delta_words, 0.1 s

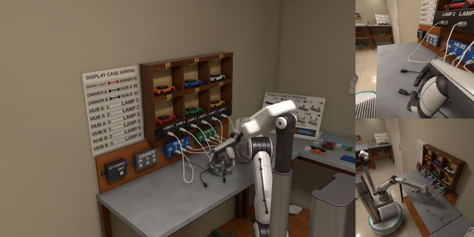R 211 802 1507, -2 86 -51, -100 0 2, 6, tips 25 47 155, 25 87 157, 9 62 105, -14 57 93, -30 56 84. Base. Camera 835, -1 31 95, 100 4 0

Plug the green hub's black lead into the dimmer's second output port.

R right 2 down 5 near 8 tipaway 0 close 1t500500500i500499500m500500500r500499499l500500500
